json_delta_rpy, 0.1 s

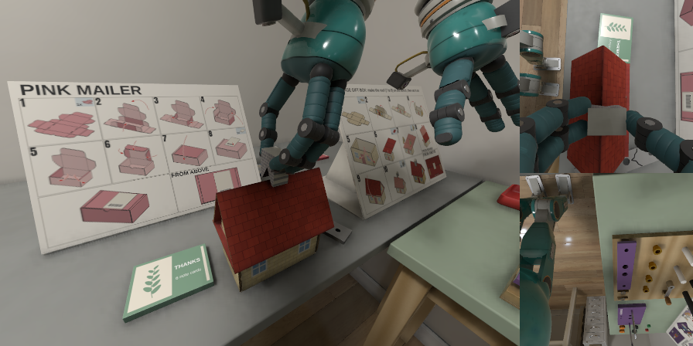R 248 -375 998, -49 0 -87, 1 -100 -1, 126, tips 0 -102 126, 12 102 129, -12 102 129. L 362 -153 980, 9 35 -93, 100 0 10, 27, tips 0 22 145, 12 -22 147, -12 -22 146. Base. Head -27 25. Camera 189 -42 1048, 81 -41 -42, -45 -89 0

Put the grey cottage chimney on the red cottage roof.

{"left": {"position": {"x": 0.1, "y": -0.1, "z": -3.8}, "grip": 0.10}}
